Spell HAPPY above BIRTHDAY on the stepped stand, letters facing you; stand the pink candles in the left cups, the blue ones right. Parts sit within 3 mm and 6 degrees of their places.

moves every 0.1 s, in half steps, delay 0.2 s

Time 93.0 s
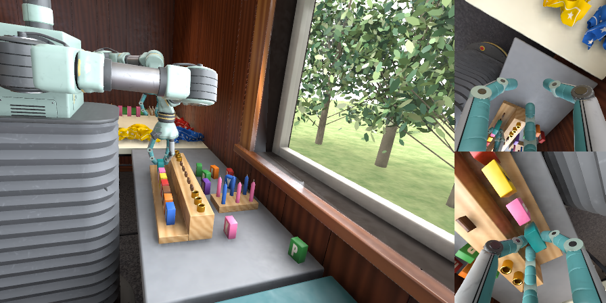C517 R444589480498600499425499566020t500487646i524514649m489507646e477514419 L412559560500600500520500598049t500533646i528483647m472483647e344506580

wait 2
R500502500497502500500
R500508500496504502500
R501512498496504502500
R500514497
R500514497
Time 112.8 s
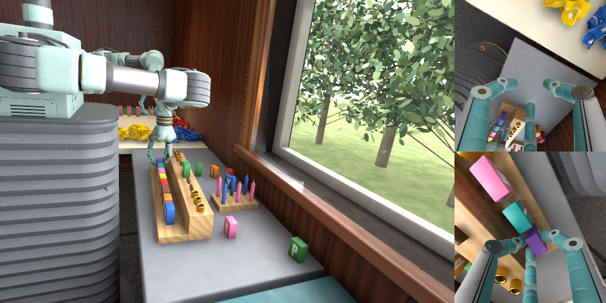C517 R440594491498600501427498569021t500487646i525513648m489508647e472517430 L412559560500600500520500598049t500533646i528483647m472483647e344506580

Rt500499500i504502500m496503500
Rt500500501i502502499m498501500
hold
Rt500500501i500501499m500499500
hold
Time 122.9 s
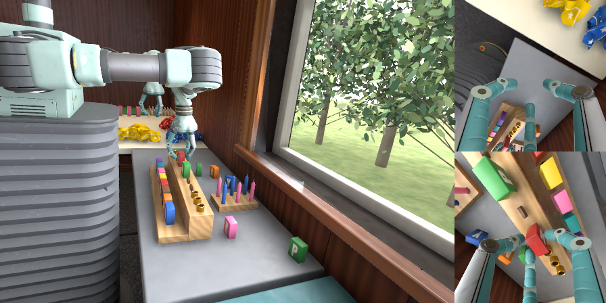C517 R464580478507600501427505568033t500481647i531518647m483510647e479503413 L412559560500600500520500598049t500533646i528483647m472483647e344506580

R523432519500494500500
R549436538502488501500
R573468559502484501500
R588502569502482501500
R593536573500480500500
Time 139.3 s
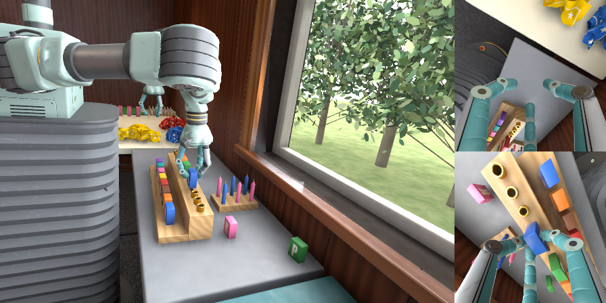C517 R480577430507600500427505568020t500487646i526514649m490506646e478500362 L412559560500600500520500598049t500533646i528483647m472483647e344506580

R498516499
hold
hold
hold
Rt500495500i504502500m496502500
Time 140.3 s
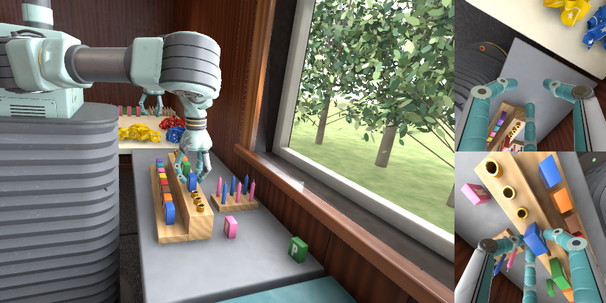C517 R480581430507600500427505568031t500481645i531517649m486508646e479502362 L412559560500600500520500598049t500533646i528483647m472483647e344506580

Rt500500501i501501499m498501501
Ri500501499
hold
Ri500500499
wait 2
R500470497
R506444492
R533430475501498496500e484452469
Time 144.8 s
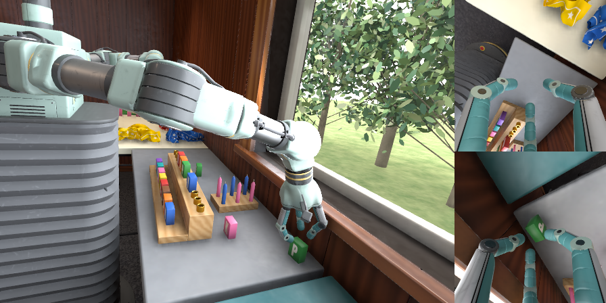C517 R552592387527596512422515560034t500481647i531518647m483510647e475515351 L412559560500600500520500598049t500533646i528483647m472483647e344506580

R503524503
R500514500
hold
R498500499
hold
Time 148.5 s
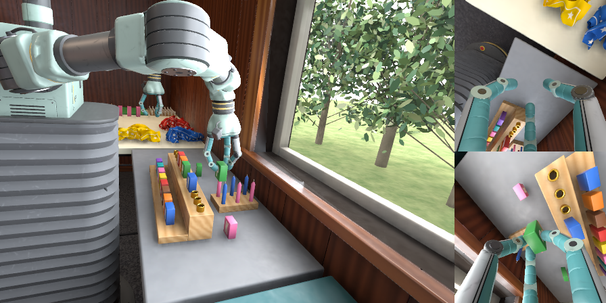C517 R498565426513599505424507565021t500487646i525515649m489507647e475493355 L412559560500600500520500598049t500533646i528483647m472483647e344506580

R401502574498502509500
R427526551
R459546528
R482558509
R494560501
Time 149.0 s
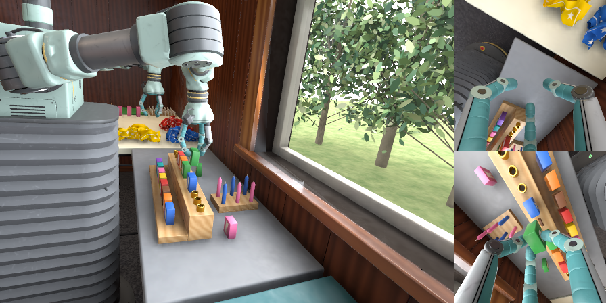C517 R477564442507600502425504566021t500487646i525515649m489507647e479492373 L412559560500600500520500598049t500533646i528483647m472483647e344506580

R497548497
R498532499
hold
hold
hold
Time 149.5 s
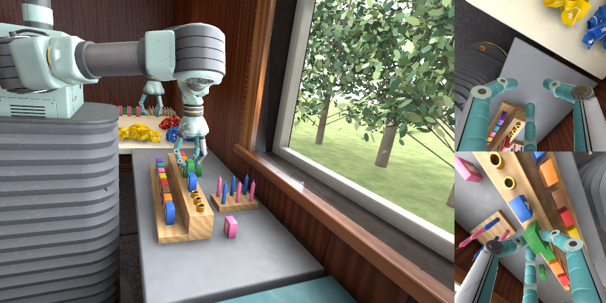C517 R476575443507600502425503566021t500487646i525515649m489507647e481498374 L412559560500600500520500598049t500533646i528483647m472483647e344506580

hold
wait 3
R499498494
hold
hold
hold
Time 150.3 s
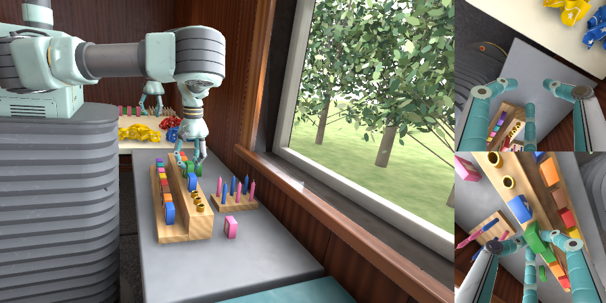C517 R476575443507600502425503566021t500487646i525515649m489507647e481498374 L412559560500600500520500598049t500533646i528483647m472483647e344506580

hold
R498500499499502494500
R497502500500502490500
R496506499
R497510497499500494500
R497514497
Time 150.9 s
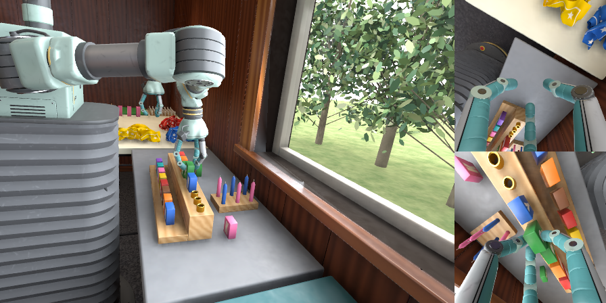C517 R476576443510600502426506567021t500487646i525515649m489507647e481498375 L412559560500600500520500598049t500533646i528483647m472483647e344506580

R498518499
R498520499
R500518497
hold
hold
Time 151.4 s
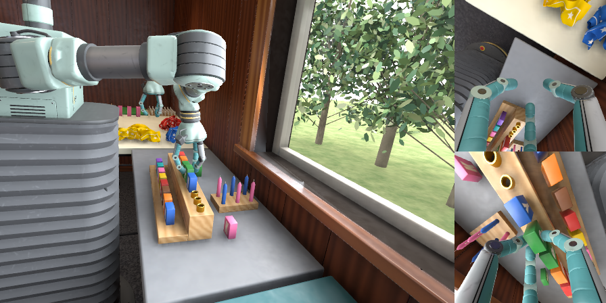C517 R476579443511599502426507567021t500487646i525515649m489507647e481500375 L412559560500600500520500598049t500533646i528483647m472483647e344506580

hold
Rt500494500i506503501m496502500
Rt500495499i506503500
Rt500495499i506503500
Rt500497500i504503499m496502500
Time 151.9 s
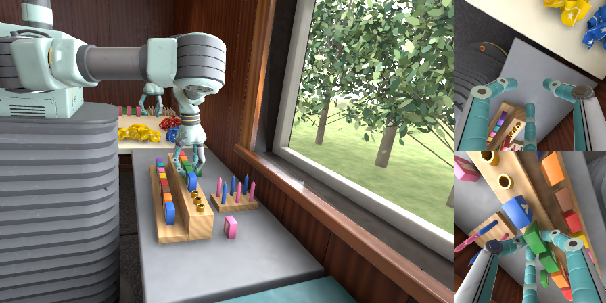C517 R476580443511599502426507567025t500484646i528516649m488507647e481501375 L412559560500600500520500598049t500533646i528483647m472483647e344506580

R497498497t500499501i503502499
Ri503502499
Ri503502499
Ri503502499
Ri503502499
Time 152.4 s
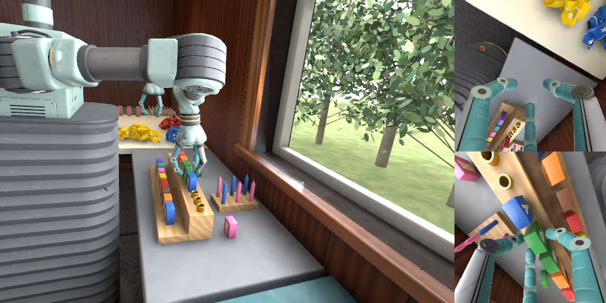C517 R476580443511599502426507567035t500481646i533519648m484510647e481501375 L412559560500600500520500598049t500533646i528483647m472483647e344506580

hold
hold
hold
R498478499t500498500i492495499m499500500
R498456499500502500500i489493500
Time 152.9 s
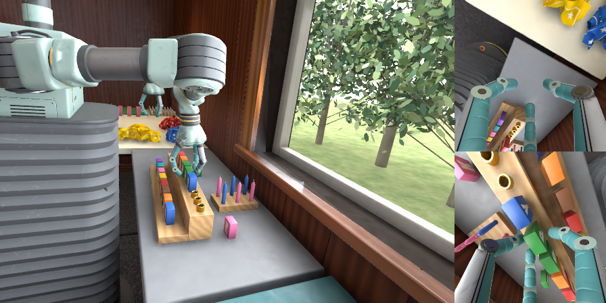C517 R476580443511599502426507567038t500481646i537521647m483510647e481501375 L412559560500600500520500598049t500533646i528483647m472483647e344506580

R504436498500504500500i489494500
R513426497500510503500i489494500
R538428495499520504500t500501500i498499499m501499499
R568438496501528506500t500506498i495497497m507496497
R595460495499534507500t500500501i495497500m499501500
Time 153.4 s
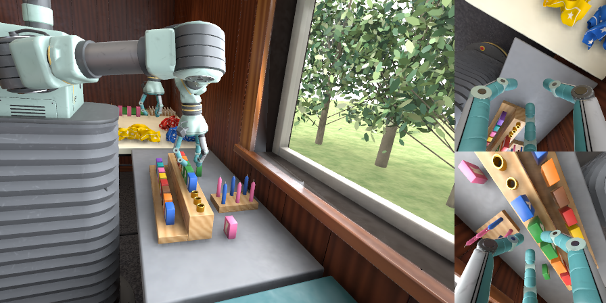C517 R477571443511599501428507569029t500479646i523514647m483510647e481496375 L412559560500600500520500598049t500533646i528483647m472483647e344506580

R609484493501538508500t500498501i497498501e501498506
R614508493501538508500t500497501i498499501
R616526491502538507500i498499500
R612542493502538507500
R603552491502538507500
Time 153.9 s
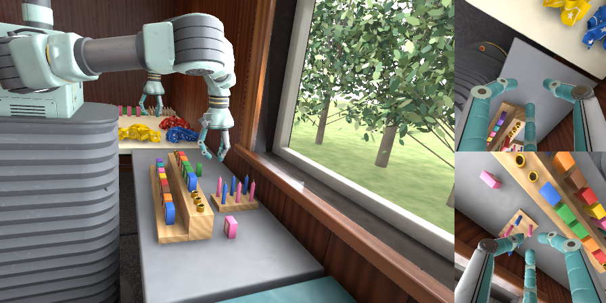C517 R498567442504600499448503586026t500479647i519511647m482510646e480494375 L412559560500600500520500598049t500533646i528483647m472483647e344506580

R582560492501534506500
R558558493502526504500
R533546494502516501500
R515530497
R504516498
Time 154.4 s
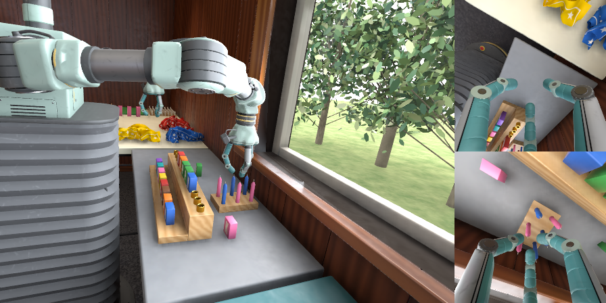C517 R513577441500600500467500594025t500479647i518511646m482510646e482502379 L412559560500600500520500598049t500533646i528483647m472483647e344506580

hold
hold
hold
hold
R497512497
R496526499
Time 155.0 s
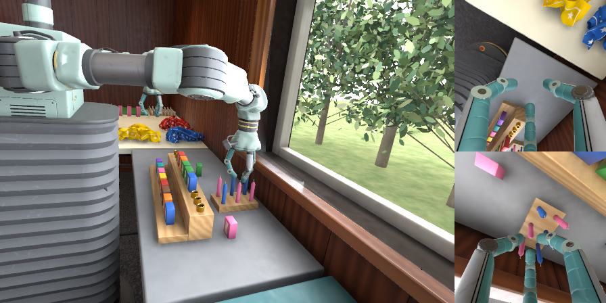C517 R515580441500600500469500595025t500479647i518511646m482510646e482505380 L412559560500600500520500598049t500533646i528483647m472483647e344506580

R496538499
R497540497
R497534497
R498528496
hold
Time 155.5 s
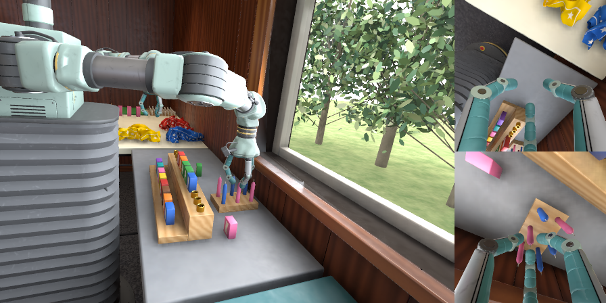C517 R514587441500600500469500595025t500479647i518511646m482510646e483509381 L412559560500600500520500598049t500533646i528483647m472483647e344506580

R500508497
hold
hold
hold
hold
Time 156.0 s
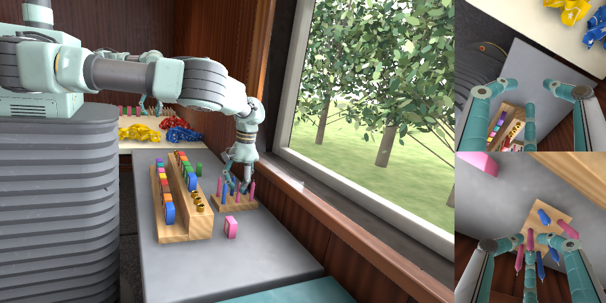C517 R515589441500600500469500595025t500479647i518511646m482510646e483511381 L412559560500600500520500598049t500533646i528483647m472483647e344506580

Rt500505500i496498500m504498500
hold
Rt500505500i496498500m504497500
Rt500505500i496497500m504497500
Rt500505500i496497500m504497500
Rt500505500i496497500m505498500
Rt500501500i498499500m503499500
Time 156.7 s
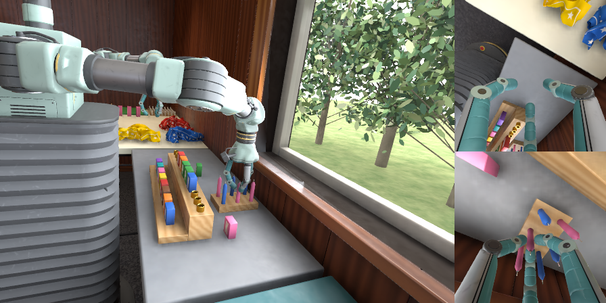C517 R515589441500600500469500595013t500487647i513508647m487507647e483511381 L412559560500600500520500598049t500533646i528483647m472483647e344506580

Rt500503498i495498497m504497497
R497498497t500507496i491495495m508495495
Rt500509495i489494493m511493493
Rm511494494
hold
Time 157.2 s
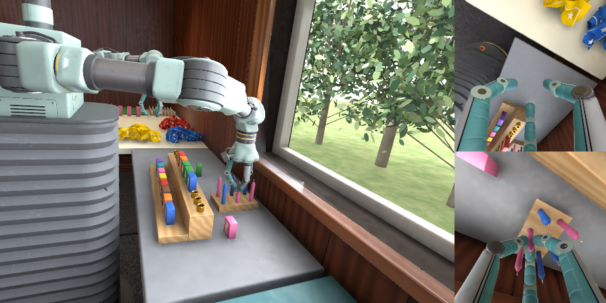C517 R514589441500600500469500595008t500489646i511506646m489506647e483511381 L412559560500600500520500598049t500533646i528483647m472483647e344506580

hold
R500470497
R498440499
R492404506500494500500
R480384515500488500500
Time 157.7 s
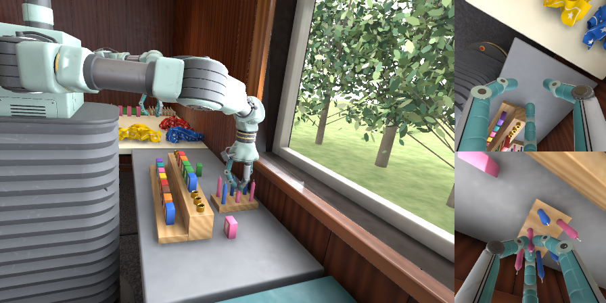C517 R515586441500600500469500595008t500489646i511506646m489506646e483509381 L412559560500600500520500598049t500533646i528483647m472483647e344506580

R459380534500482500500
R441388550500480500500
R423404569500478500500
R411422580499478502500
R404438587499478502500
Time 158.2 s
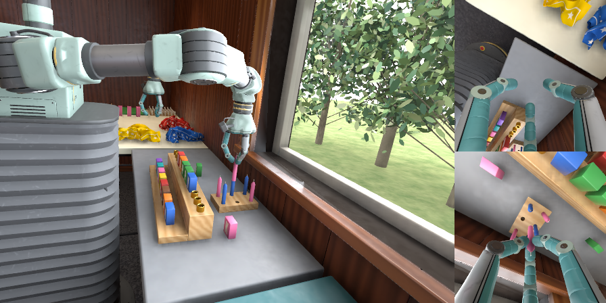C517 R508566447501600500460500592008t500489646i511506646m489506646e482497382 L412559560500600500520500598049t500533646i528483647m472483647e344506580

R400452591499478502500
R397464594500476500500
R393474596502476501500
R393482596502478501500
R393490596502478501500
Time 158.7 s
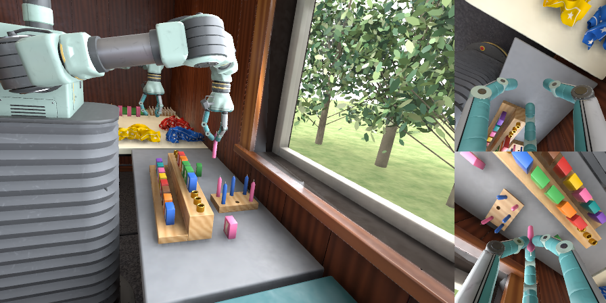C517 R487555468500600499445501583008t500489646i511506646m489506646e479488398 L412559560500600500520500598049t500533646i528483647m472483647e344506580

R393498596500478500500
R393508596500478500500
R393518596500476500500
R399528593502478501500
R415542575502480501500
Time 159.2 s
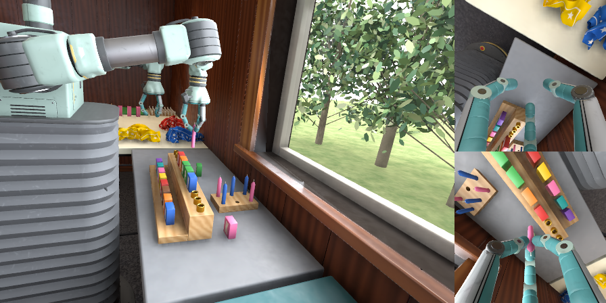C517 R466556487500600499433501574008t500489646i511506646m489506646e475488418 L412559560500600500520500598049t500533646i528483647m472483647e344506580

R437548555502484501500
R462542531
R481530513
hold
R497506497501500498500
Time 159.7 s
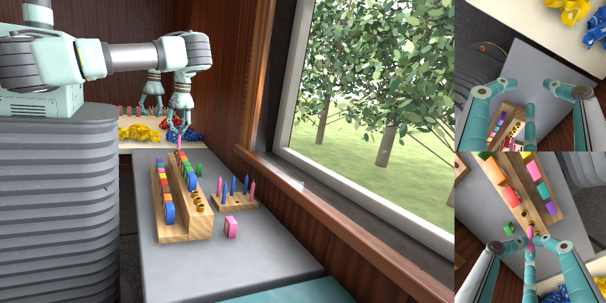C517 R454564499499600499425500567008t500489646i511506646m489506646e470494431 L412559560500600500520500598049t500533646i528483647m472483647e344506580

hold
hold
hold
R498506496
R499516494503500500500
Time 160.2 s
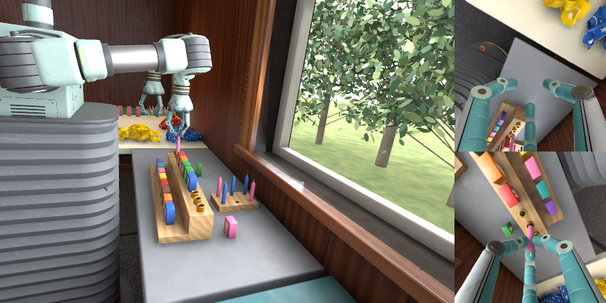C517 R454565499500600500425500567008t500489646i511506646m489506646e470495431 L412559560500600500520500598049t500533646i528483647m472483647e344506580

R499524494
R501528496
R500528497i490495495m511493493
R498524499
R497516497
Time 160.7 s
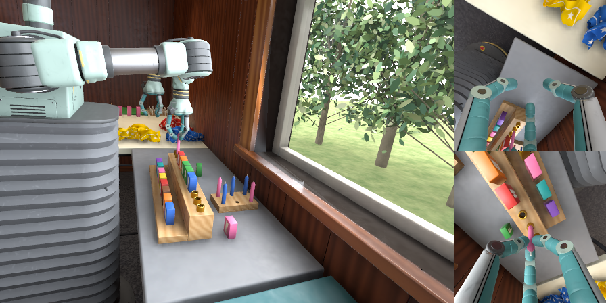C517 R454570498500600501425500567008t500489646i511506646m489506646e471498430 L412559560500600500520500598049t500533646i528483647m472483647e344506580

hold
hold
hold
Rt500506497i492496496m508495495
Rt500502499i497499499m503498499
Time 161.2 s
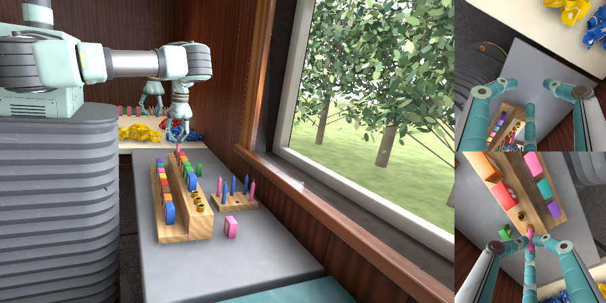C517 R454572498500600501425500567008t500489646i511506646m489506646e471500431 L412559560500600500520500598049t500533646i528483647m472483647e344506580

Rt500499500i501500500m499500500
Rt500498500i502501500m498501500
Rt500497500i503502500m497502500
Rt500496500i504502500m497502500
Rt500493500i504503500m496503500
Ri503502500
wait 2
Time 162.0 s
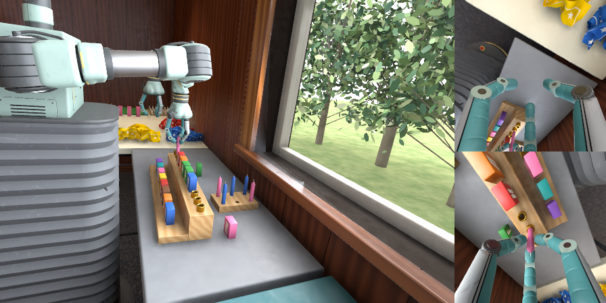C517 R454572498500600501425500567021t500482646i516509646m484509646e471500431 L412559560500600500520500598049t500533646i528483647m472483647e344506580

hold
Rm499500500
hold
hold
R500478497
R500458497
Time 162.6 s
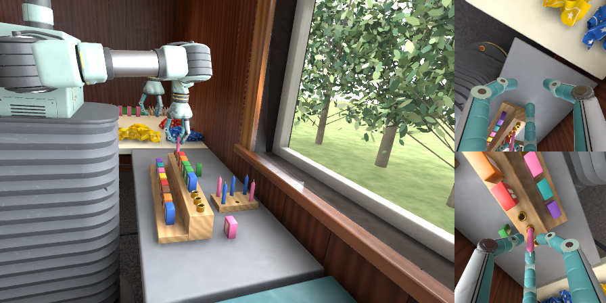C517 R454572498500600501425500567024t500480646i517510646m482510646e471500431 L412559560500600500520500598049t500533646i528483647m472483647e344506580

R501434496
R507420488
R528418466
R551428438
R571454416
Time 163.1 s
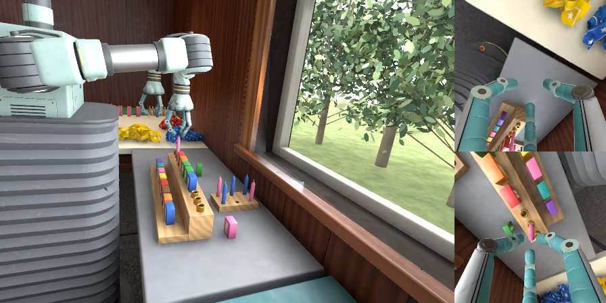C517 R455562498500600501425500567024t500480646i517510646m482510646e471494430 L412559560500600500520500598049t500533646i528483647m472483647e344506580

R582482402
R588508396
R589526394
R588538396
R585546399499498502500
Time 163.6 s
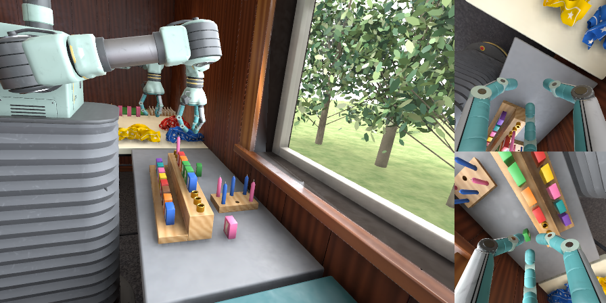C517 R472557479500600501425499567024t500480646i517510646m482510646e478489409 L412559560500600500520500598049t500533646i528483647m472483647e344506580

R584554401
R582558402
R581564404498500499500
R577568408
R565566421
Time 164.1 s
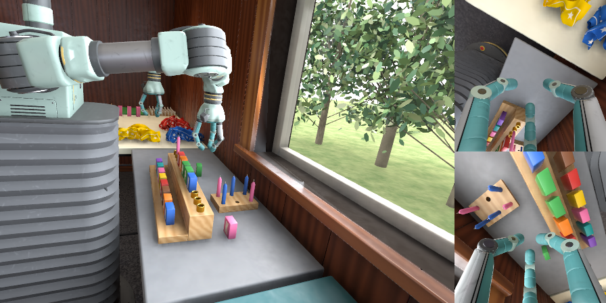C517 R489568460499600501425499566024t500480646i517510646m482510646e482496390 L412559560500600500520500598049t500533646i528483647m472483647e344506580

R551560438
R530546460
R514530480
hold
R500506497
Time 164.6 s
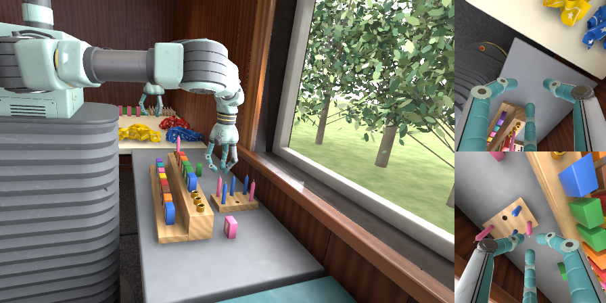C517 R499579449500600500425500566024t500480646i517510646m482510646e482503382 L412559560500600500520500598049t500533646i528483647m472483647e344506580

hold
hold
hold
R498502496
R497506495
R497514495
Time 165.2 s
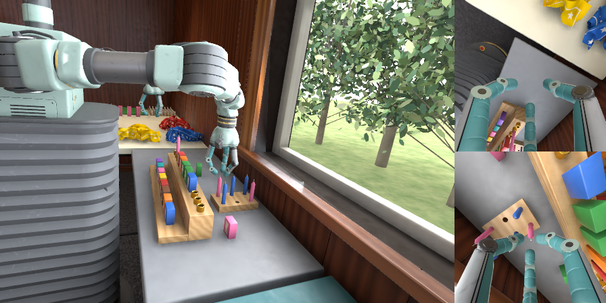C517 R499581449500600500425500566024t500480646i517510646m482510646e482503382 L412559560500600500520500598049t500533646i528483647m472483647e344506580

R495522496
R497530497
R497534497e501516511
R498532499e501516508
R498526499
